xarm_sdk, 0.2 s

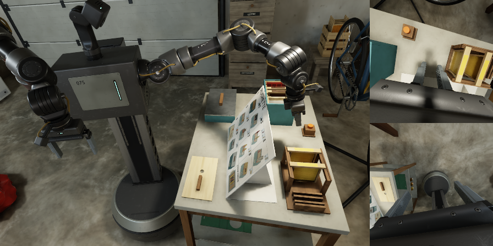R 457 -10 310, 0 0 -100, 0 -100 0, 110. L 264 820 170, 5 24 -97, 97 -23 -1, 27. Base. Camera 1011 381 846, -77 -3 -64, 4 99 -10
right.set_servo_cartesian([457.2, -9.9, 309.9, 180.0, 0.0, 0.0])
right.set_gripper_position(850)
left.set_servo_cartesian([264.5, 820.1, 169.5, -179.5, -14.0, 76.4])
left.set_gripper_position(207)
base.move(0.0, 0.0, 0.0)

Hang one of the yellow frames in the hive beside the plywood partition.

right.set_servo_cartesian([457.1, -9.7, 310.2, 180.0, 0.0, 0.0])
left.set_servo_cartesian([309.3, 815.9, 167.2, -179.8, -14.2, 76.4])
base.move(-0.1, -0.1, 0.0)
